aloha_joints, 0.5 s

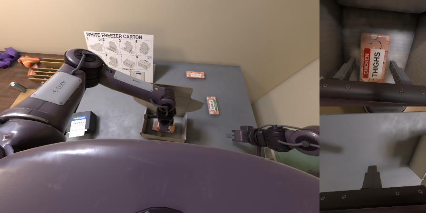R joints 30 104 -77 131 -26 -9 105, 290 -328 101, 25 25 -94, -6 97 24, 0. L joints 76 9 -116 98 -63 -18 84, 332 0 21, 0 0 -100, 100 -6 0, 78. Torso joints 810. Base. Camera 117 3 701, 45 4 -89, 9 -100 0
[1.329, 0.164, -2.032, 1.706, -1.105, -0.309, 1.467, 0.71, 0.523, 1.823, -1.336, 2.294, -0.459, -0.151, 1.837, 0.00, 0.810, 0.000, 0.000, 0.000]

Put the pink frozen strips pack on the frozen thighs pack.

[1.522, 0.282, -1.944, 1.980, -1.218, -0.210, 1.615, 0.35, 0.718, 1.251, -1.097, 1.882, -1.141, -0.292, 1.988, 0.34, 0.811, 0.000, 0.000, 0.000]
